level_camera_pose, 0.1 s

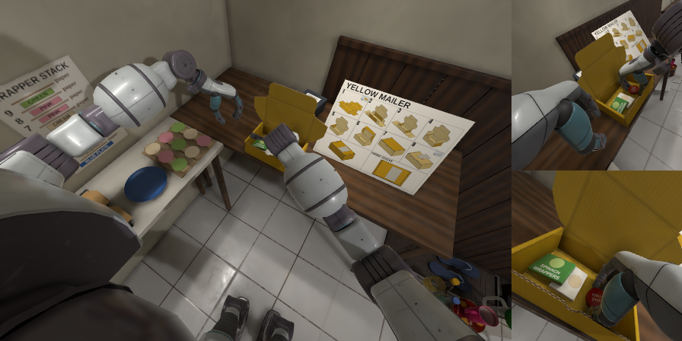R 123 697 530, 2 100 1, 53 -1 85, 41, tips 21 23 153, 30 85 154, 5 85 154. L -106 567 619, 9 98 -15, -88 0 -47, 38, tips 22 -29 153, 30 -87 154, 6 -87 154. Base. Camera 1521, 0 84 54, 100 0 0
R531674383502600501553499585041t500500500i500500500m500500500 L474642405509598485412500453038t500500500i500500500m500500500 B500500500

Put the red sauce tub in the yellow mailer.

R531675383502600501553498585040i500501500m500501500 Lm500501500
